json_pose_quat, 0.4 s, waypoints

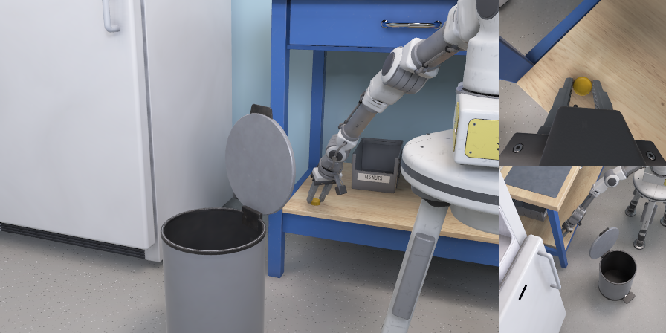R 449 -558 19, 34 -44 -83, -80 -61 0, 31. Camera 117 918 607, 33 -89 -31, -94 -35 0
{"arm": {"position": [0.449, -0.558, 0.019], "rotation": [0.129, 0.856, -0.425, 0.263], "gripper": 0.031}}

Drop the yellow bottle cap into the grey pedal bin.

{"arm": {"position": [0.445, -0.548, 0.049], "rotation": [0.128, 0.857, -0.424, 0.264], "gripper": 0.025}}
